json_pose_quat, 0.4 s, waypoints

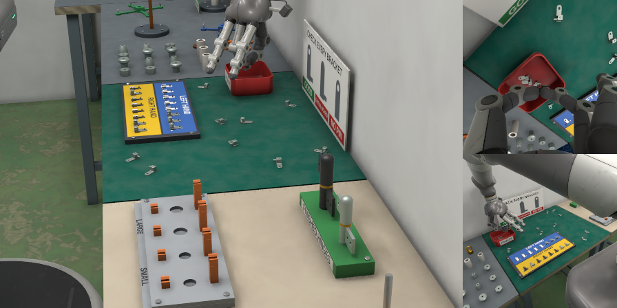R 681 159 845, -7 -9 -99, -61 -79 11, 1, tips 0 -14 158, 30 111 168, 0 10 161, -30 115 165. Camera 521 -1571 1446, 6 90 -43, 100 -8 -2
{"arm": {"position": [0.681, 0.159, 0.845], "rotation": [0.052, 0.945, -0.323, -0.019], "gripper": 0.001, "thumb": [0.000, -0.014, 0.158], "index": [0.030, 0.111, 0.168], "middle": [0.000, 0.010, 0.161], "ring": [-0.030, 0.115, 0.165]}}

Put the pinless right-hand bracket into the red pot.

{"arm": {"position": [0.680, 0.158, 0.817], "rotation": [0.046, 0.945, -0.324, -0.015], "gripper": 0.000, "thumb": [0.000, -0.011, 0.157], "middle": [0.000, 0.007, 0.159], "ring": [-0.030, 0.117, 0.164]}}
